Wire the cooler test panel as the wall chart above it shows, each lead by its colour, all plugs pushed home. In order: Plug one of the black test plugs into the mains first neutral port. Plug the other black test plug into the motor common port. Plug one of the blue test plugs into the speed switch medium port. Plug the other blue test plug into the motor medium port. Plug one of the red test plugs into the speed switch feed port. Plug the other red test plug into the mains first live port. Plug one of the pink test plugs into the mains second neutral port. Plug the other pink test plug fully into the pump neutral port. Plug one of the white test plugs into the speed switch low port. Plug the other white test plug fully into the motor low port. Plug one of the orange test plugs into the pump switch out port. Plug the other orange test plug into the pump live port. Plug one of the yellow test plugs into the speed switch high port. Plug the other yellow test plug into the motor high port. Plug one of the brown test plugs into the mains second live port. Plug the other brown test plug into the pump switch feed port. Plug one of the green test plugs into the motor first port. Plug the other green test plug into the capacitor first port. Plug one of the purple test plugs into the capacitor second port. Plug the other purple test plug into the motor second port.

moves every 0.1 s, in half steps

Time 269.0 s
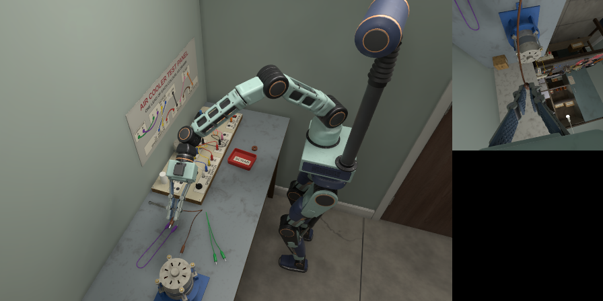C546 R450724393482547414598500480011e538653480

R488398482492500502500
R489396488492500502500
R491396492492500502500
R493396493492502502500
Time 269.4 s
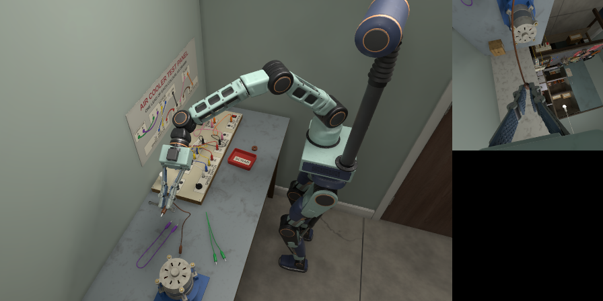C546 R448701390482542411598500480011e541649480

R494398494493502503500
R496396495493500503500
R498398496492500502500
R497402498492500502500
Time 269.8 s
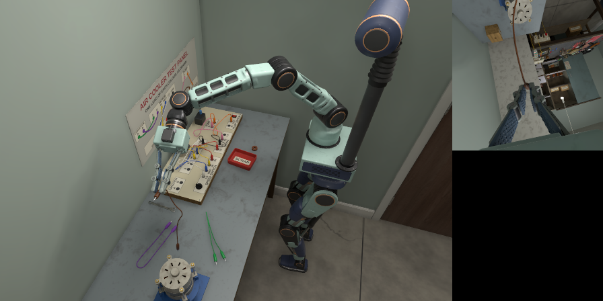C546 R447679389481537409598500479011e543646482

R498408499493500503500e504498498
R499430502494500501500e503500495
R500452500
R498476499
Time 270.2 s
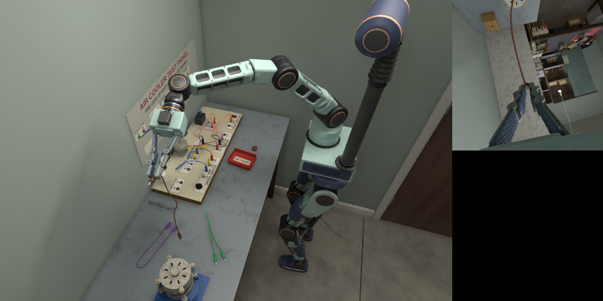C546 R448663389481534408598500480011e544645481

hold
hold
R500500500
hold
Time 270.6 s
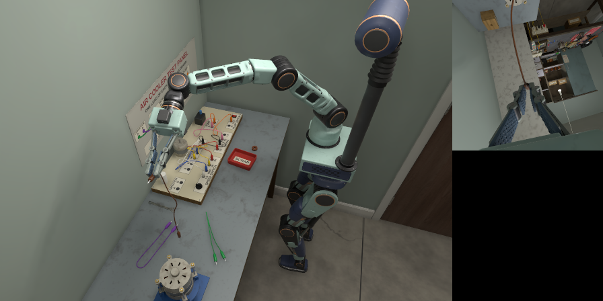C546 R447662389481533408598500480011e544646481

hold
hold
R502480504500498500500
R504454508502496501500
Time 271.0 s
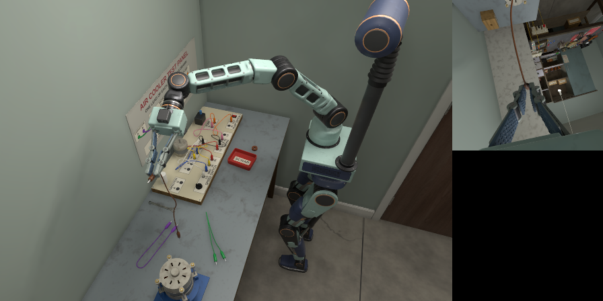C546 R447660389481533408598500480011e544646481

R509434516504494501500
R514430522506492499500
R521450533508486498500
R526478541509482497500
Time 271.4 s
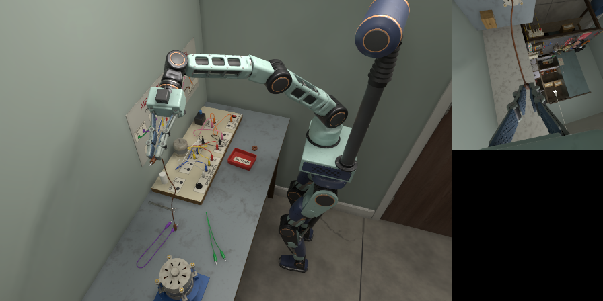C546 R451647394487538408599501487011e538651482

R528508545511482498500
R533526548511482498500
R542536556512482501500
R543542565512482501500
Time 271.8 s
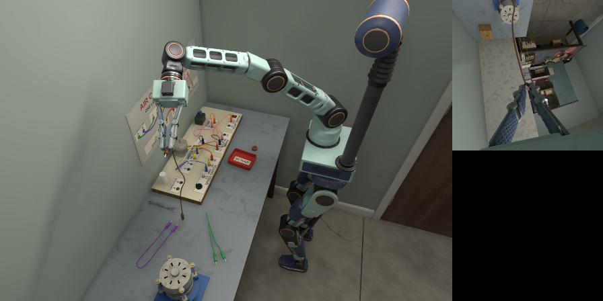C546 R457651405499546411600501499011e539649487

R551544572513482499500
R553546576514482500500
R557548581513482502500
R556548583513482502500
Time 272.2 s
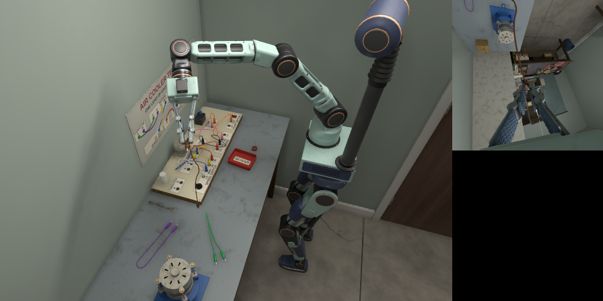C546 R469661421510553416599501512011e548639493

R552548580513482502500e529476514
R551550579513482502500
R552550578513482502500
R551548579513482502500
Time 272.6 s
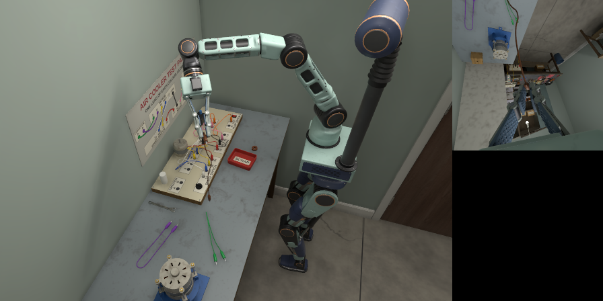C546 R480672438518560422597501524011e555633497

R552550578513482502500
R551550579513482502500
R550546576512482503500
R547544574511484505500
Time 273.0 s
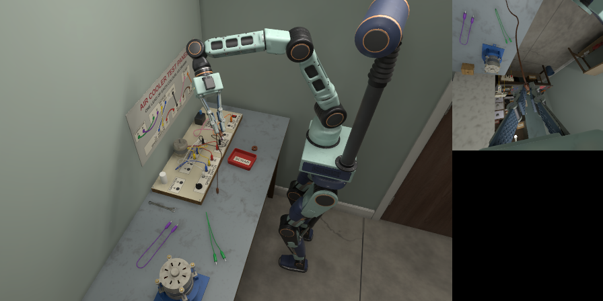C546 R491682455526567430593501536011e560629501

R542534566509488504500
R536522558506492502500
R530512549
R526504541503498499500
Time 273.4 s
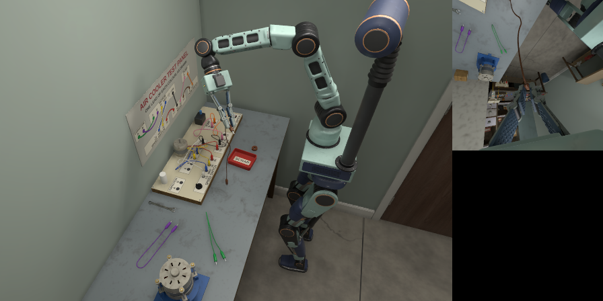C546 R499688468529570435591501541011e565627504

R522500536
R521500533
R517500525
R512504518
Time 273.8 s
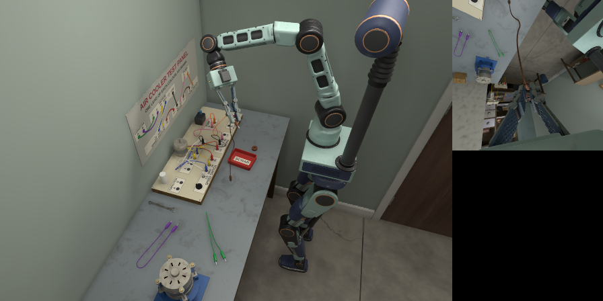C546 R504688475529570435591501542011e569625505

R504524512506496502500
R500548514513494506500
R497564534521490509500
R495566562527486513500
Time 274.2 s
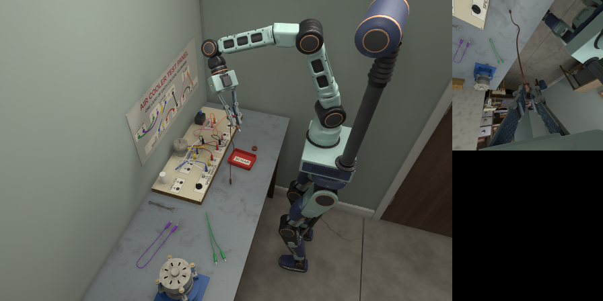C546 R504697480529577443589500546011e568625505

R492560584529484517500
R491552593530484520500
R492550595530486520500
R490552594530486520500
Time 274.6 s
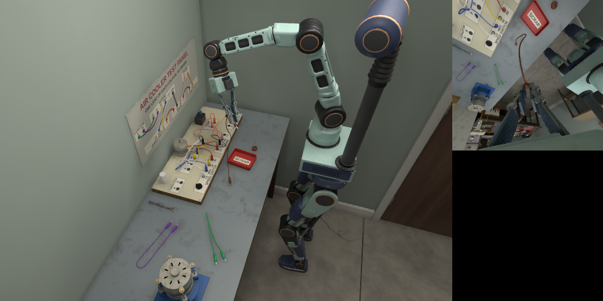C546 R503709499523590464583501556011e569625506

R490556592530484520500
R490558587529484522500
R490560584528484523500
R491560583528484523500
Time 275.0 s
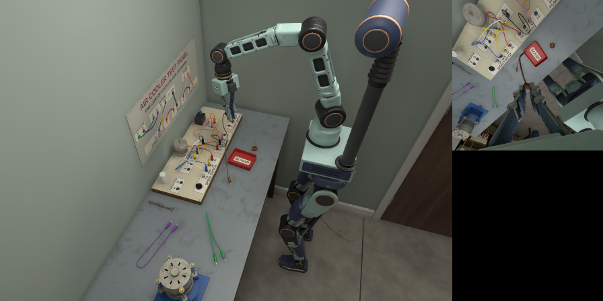C546 R500722519512598485576501565011e572624507

R490560580527486525500
R490560577526486527500
R490560573526484527500
R491562571526484527500e508496496
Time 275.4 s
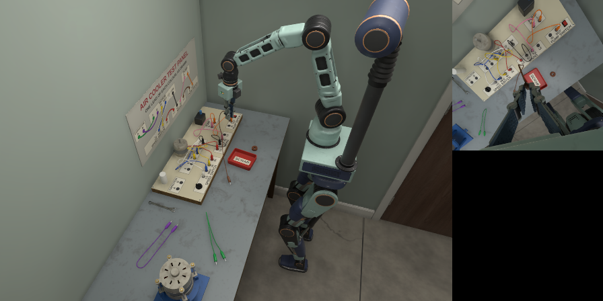C546 R498735536494600505568501574011e575623507

R491564568523486527500
R490564565522486529500
R491568568522486529500
R491572568521486530500
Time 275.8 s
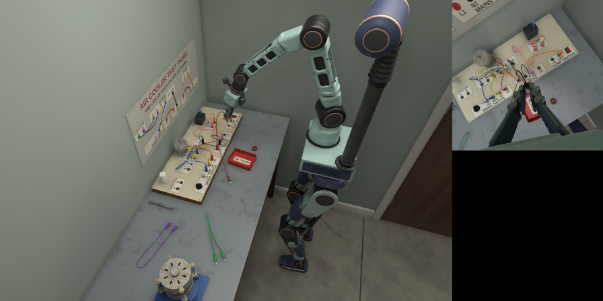C546 R496749551473594519559500581011e573623509

R491576571518490527500
R493578572515492524500
R493584560513494520500
R495588544508498517500
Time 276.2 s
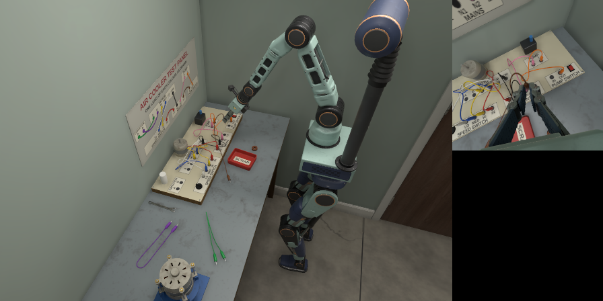C546 R494766566455585528553500585011e562630524

R497588527506498513500
R498584513504498508500
R499570504503498507500
R500550500
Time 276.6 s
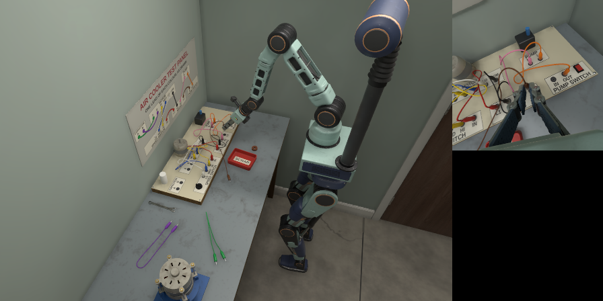C546 R494784569449580530551500586011e550643536

R503528499
Re489508495
hold
hold
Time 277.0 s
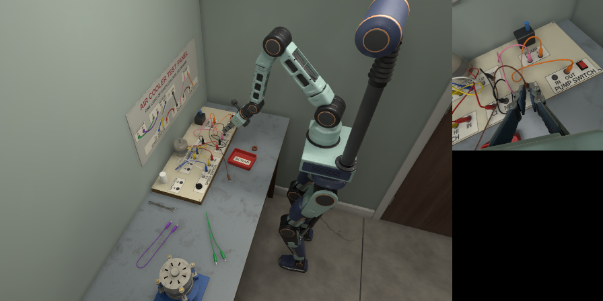C546 R494787569448580530551501586011e547646537

R502504504502500501500
R504508505505500503500
R502512504
R500512500
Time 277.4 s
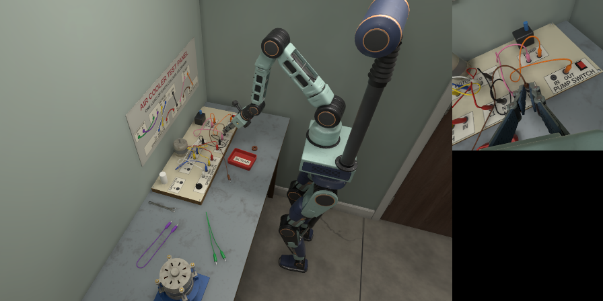C546 R494789570447579532551499586011e545648537

R500512500
R500510500
R500508500
hold
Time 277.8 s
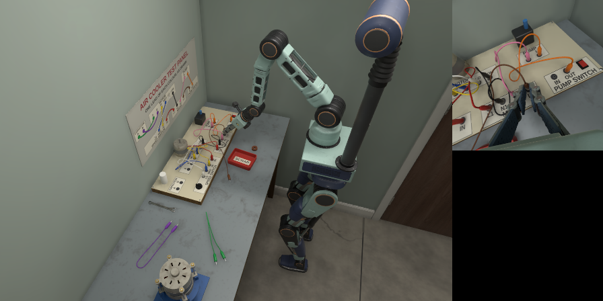C546 R494790570447578532551499586011e544649538

hold
hold
R500510500
R500518500
R503522499
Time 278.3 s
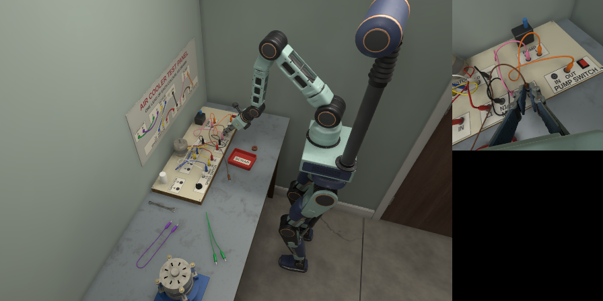C546 R494792570447578532551499586011e543650538

R504522498498502499500
R504526498
R505528496
R505524496
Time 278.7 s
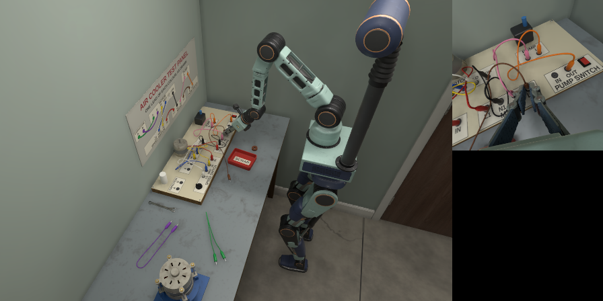C546 R494793570445577533552500586011e541653539

R507526497
R504526498
hold
R503520499
